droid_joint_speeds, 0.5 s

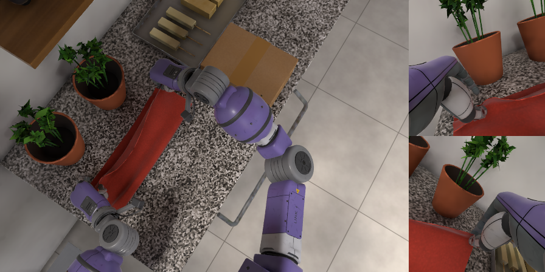R joints 81 70 -15 85 68 -69 0, 591 -498 101, 26 -4 -96, 97 0 26, 0, tips 15 38 124, 16 52 126, 6 45 63, -10 43 56. L joints 123 1 -92 89 28 -77 104, 604 -181 33, 38 -29 -88, -92 -7 -38, 14, tips 15 -27 124, 16 -67 125, 6 -43 74, -10 -40 66. Torso joints 313. Camera 264 -212 1023, 15 -24 -96, -84 -54 0

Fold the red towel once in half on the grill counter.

[0.00, 0.00, 0.00, 0.00, 0.00, 0.00, 0.00, 1.00, 0.000, 0.000, 0.000, 0.000, 0.000, 0.000, 0.000, 0.000, 0.000, 0.000, 0.000, 0.000, 0.04, 0.14, 0.00, 0.13, 0.12, -0.07, -0.05, 0.88, 0.000, 0.000, 0.001, -0.002, -0.002, 0.001, 0.000, -0.002, -0.001, 0.000, 0.000, 0.004, 0.000]
